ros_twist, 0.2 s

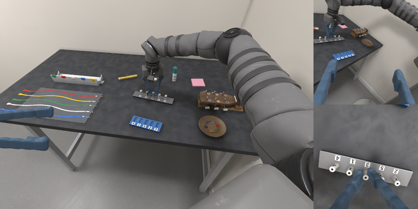R 660 -306 42, 0 0 -100, 36 93 0, 9. L 427 108 270, -8 -91 -40, -98 -1 21, 124. Camera 92 -37 579, 63 -32 -71, -46 -89 0

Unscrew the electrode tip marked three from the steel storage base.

right_twist: {linear: {x: 0.000, y: 0.000, z: 0.000}, angular: {x: 0.00, y: 0.00, z: -0.72}}
right_gripper: {position: 0.024}
left_twist: {linear: {x: 0.000, y: 0.000, z: 0.000}, angular: {x: 0.00, y: 0.00, z: 0.00}}
left_gripper: {position: 0.124}
